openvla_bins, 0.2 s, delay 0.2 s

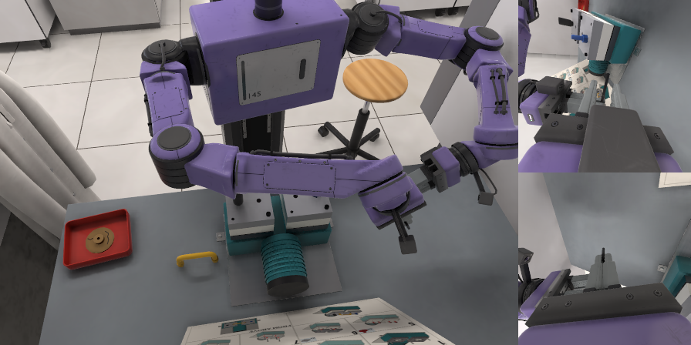R 290 92 720, 49 38 79, -82 51 26, 4. L 291 44 747, -82 51 26, 48 38 79, 28. Base. Camera 807, -1 -58 -81

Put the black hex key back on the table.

128 128 128 128 128 128 1 128 128 128 128 128 128 77 128 128 128
